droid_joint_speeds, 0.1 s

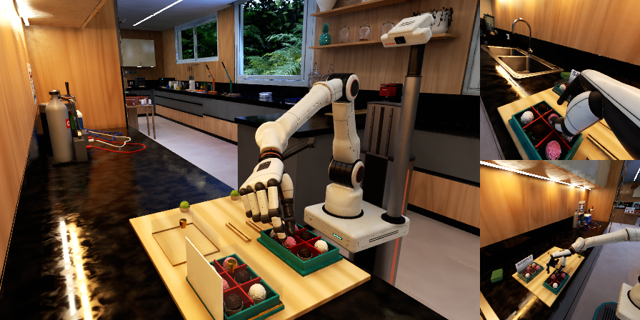R joints -18 10 104 62 40 -72, 620 367 71, 0 52 -85, 80 51 31, 20, tips 21 38 177, 22 95 178, 9 62 106, -14 58 94, -30 56 84. Torso joints 364. Camera 1005 894 425, -43 -86 -27, -89 45 0

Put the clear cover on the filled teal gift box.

[0.02, -0.03, -0.01, -0.07, 0.03, 0.06, 0.85, 0.000, 0.000, 0.000, 0.000, 0.000, 0.000, 0.000, 0.000, 0.000, 0.000, 0.000, 0.000, 0.000, 0.000, 0.000, 0.000]
